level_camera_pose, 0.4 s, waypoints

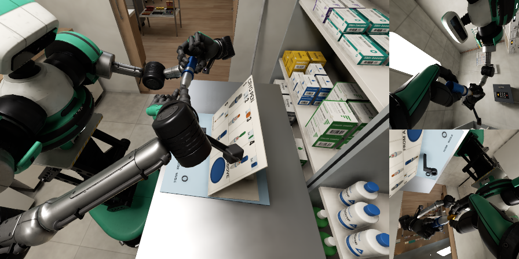R -40 270 340, 14 -2 99, -56 82 9, 6, tips 12 37 124, 24 60 125, 6 56 125, -10 43 56, -22 42 51. L -20 271 459, -13 0 -99, 85 52 -11, 20, tips 17 -28 125, 22 -64 125, 7 -63 125, -10 -43 56, -22 -42 51. Base. Camera 704, -3 77 64, 100 3 0
R490567335514498599444582509006t500500500i500500500m500500500r500500500l500500500 L495568365487500401585552489020t500500500i500500500m500500500r500500500l500500500 B500500500

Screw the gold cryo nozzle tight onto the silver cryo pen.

R490567335514498599441580510000t509518493i498488495m499492497 L495568365487500401587547488005t498468488i498518493m500511495
